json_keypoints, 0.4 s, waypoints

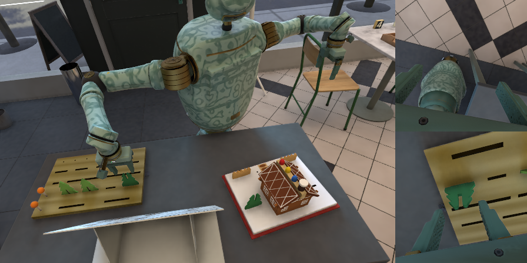R 134 -552 99, -14 8 -99, -51 -86 0, 52. L 297 433 200, 0 0 -100, 88 -48 0, 110. Base. Camera 736 -600 763, -61 40 -69, 60 80 -7
{"right": {"points": [150.1, -561.4, 217.5, 152.0, -521.4, 98.9, 115.7, -583.2, 99.1]}, "left": {"points": [298.0, 433.2, 320.0, 354.5, 401.8, 199.7, 240.5, 464.3, 200.2]}, "base": [0.0, 0.0, 0.000]}

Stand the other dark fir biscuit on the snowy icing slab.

{"right": {"points": [150.2, -562.0, 182.8, 152.1, -522.0, 64.1, 115.8, -583.9, 64.4]}, "left": {"points": [298.4, 433.1, 319.9, 354.8, 401.7, 199.7, 240.8, 464.2, 200.1]}, "base": [0.1, -0.1, 0.000]}
